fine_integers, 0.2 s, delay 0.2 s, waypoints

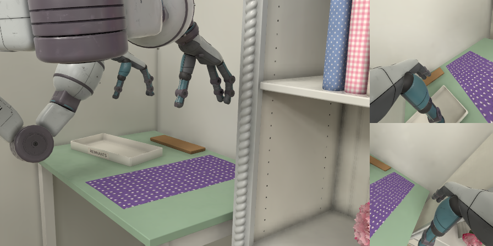R 643 -363 320, 0 0 -100, 100 0 0, 119, tips 21 -14 152, 30 130 154, 6 130 155. L 734 139 261, 0 0 -100, -100 0 0, 119, tips 21 13 152, 30 -130 154, 6 -130 154. Base. Camera -27 -1178 496, 59 78 -22, 80 -60 2
64339,-36341,32031,22198,22211,31,11900,2129,-1356,15191,2995,12959,15360,574,13027,15451,73393,13898,26059,22199,-22197,47,11900,2145,1350,15195,2988,-12959,15360,580,-13011,15448,0,0,0

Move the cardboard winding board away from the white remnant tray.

63996,-36409,31883,22209,22218,6,11900,2129,-1056,15292,2995,12659,15460,574,12677,15451,74238,14264,25562,22217,-22207,-8,11900,2145,1100,15245,2988,-12659,15410,580,-12661,15448,-8,19,1
